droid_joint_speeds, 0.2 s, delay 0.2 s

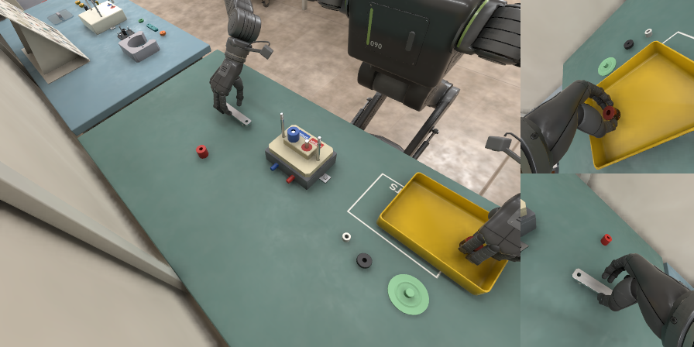R joints 125 69 -115 128 -118 65 -114, 473 -269 46, 0 0 -100, 100 -1 0, 30, tips 15 25 124, 24 69 125, 6 69 125, -10 40 66, -22 39 59. L joints 134 99 -121 126 -111 63 -149, 415 408 30, 0 0 -100, -100 1 0, 26, tips 16 -25 125, 24 -66 126, 6 -65 126, -10 -41 56, -22 -42 51. Torso joints 177. Base. Camera 795 287 606, -31 -47 -83, -71 69 -13

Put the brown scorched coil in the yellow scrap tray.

[0.00, 0.00, 0.00, 0.00, 0.00, 0.00, 0.00, 0.69, 0.000, 0.000, 0.000, 0.000, 0.000, 0.000, 0.000, 0.000, 0.000, 0.000, 0.000, 0.000, 0.000, 0.000, 0.000, 0.04, -0.20, 0.15, 0.12, 0.07, 0.19, 0.28, 0.50, 0.000, 0.031, 0.000, -0.001, -0.040, 0.000, 0.000, -0.042, 0.000, 0.001, 0.007, 0.020, -0.003, 0.004, 0.011, 0.000, 0.000, 0.000, 0.00]
